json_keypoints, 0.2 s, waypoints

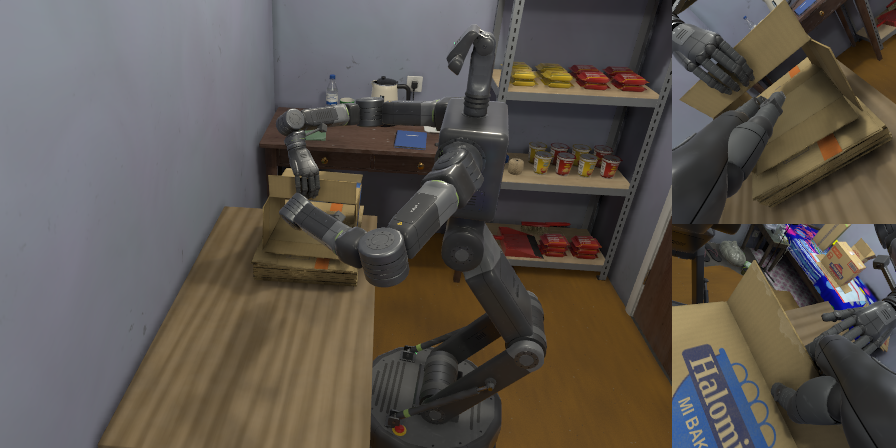R 456 -1 254, -1 -1 -100, -67 75 0, 0, tips 21 53 120, 21 67 124, 7 57 126, -12 54 119, -27 61 109. L 394 207 208, 4 -17 -98, -19 97 -17, 30, tips 56 -104 74, 27 -144 97, 4 -154 102, -18 -145 97, -39 -120 88. Base. Camera 10 1470 1042, 20 -84 -51, -97 -25 3
{"right": {"points": [456.7, 0.2, 374.1, 462.4, -8.1, 254.1, 449.1, 6.8, 254.1], "thumb": [21.5, 53.3, 120.4], "index": [20.6, 66.8, 124.1], "middle": [7.1, 56.9, 126.5], "ring": [-12.1, 53.7, 119.3], "little": [-27.3, 61.1, 109.1]}, "left": {"points": [389.0, 227.5, 326.1, 388.9, 231.1, 203.6, 398.4, 183.2, 212.2], "thumb": [55.9, -103.9, 73.9], "index": [27.2, -143.6, 96.6], "middle": [4.2, -153.5, 102.0], "ring": [-17.6, -145.2, 97.0], "little": [-39.5, -120.4, 88.4]}, "base": [0.0, 0.0, 0.000]}

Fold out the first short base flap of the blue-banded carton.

{"right": {"points": [479.3, -3.6, 379.7, 482.1, -12.9, 259.7, 474.2, 5.5, 259.7], "thumb": [20.9, 82.7, 99.7], "index": [20.2, 51.1, 119.0], "middle": [5.3, 41.0, 118.8], "ring": [-12.1, 54.2, 120.3], "little": [-27.4, 61.0, 109.2]}, "left": {"points": [374.8, 291.9, 409.3, 374.5, 296.2, 286.8, 383.8, 247.9, 295.3], "thumb": [55.7, -104.0, 74.0], "index": [27.2, -143.5, 96.7], "middle": [4.2, -153.3, 101.3], "ring": [-17.7, -145.2, 97.7], "little": [-39.5, -123.2, 84.7]}, "base": [-0.1, 0.2, 0.000]}
